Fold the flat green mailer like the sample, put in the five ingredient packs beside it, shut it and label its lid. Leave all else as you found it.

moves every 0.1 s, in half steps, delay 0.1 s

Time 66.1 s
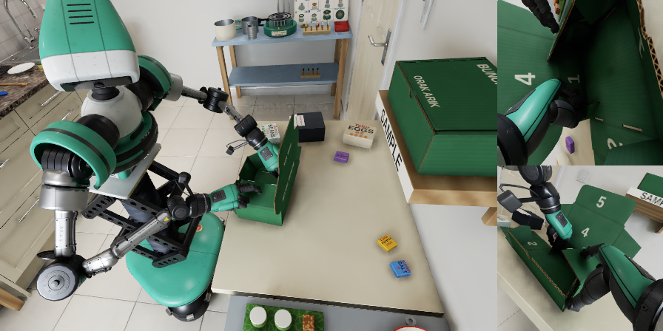C544 R474671392546582533583447517096t514491622i524606624m506606625r490540566l478539559e360656328 L508678428549584523471490595000t516462623i524449625m507451624r490457556l478458551e444648515

hold
R502498498i501499500
R497492494502500498500
R493492495
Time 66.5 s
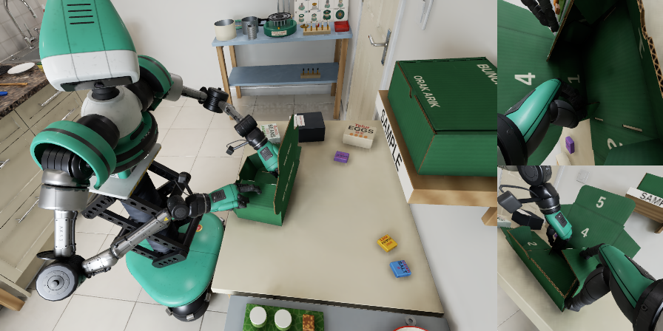C544 R474670392547582533582446517096t516491622i524603625m506605625r490540566l478539559e359655327 L508678428549584523471491595000t516462623i524449625m507451624r490457556l478458551e444648515

R490494497i500502499m500501500
R486498500500500500500i500504499
R484500502
R482502504i501505499
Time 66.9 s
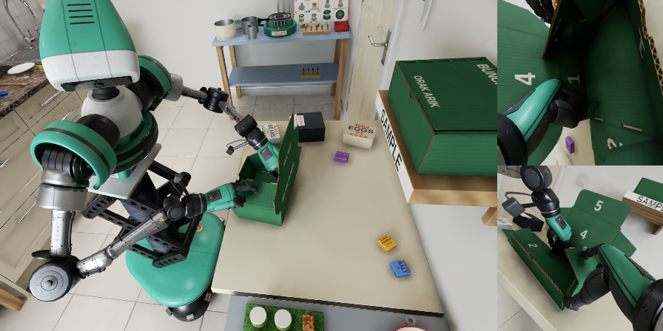C544 R470669392547581534582445517096t518492622i523604625m506606625r490540566l478539559e356654326 L508678428549584523471491595000t516462623i524449625m507451624r490457556l478458551e444648515

R484500504t498498501
R490500503t497497501
Lt504466481i497508496m497513492
Rt499499500
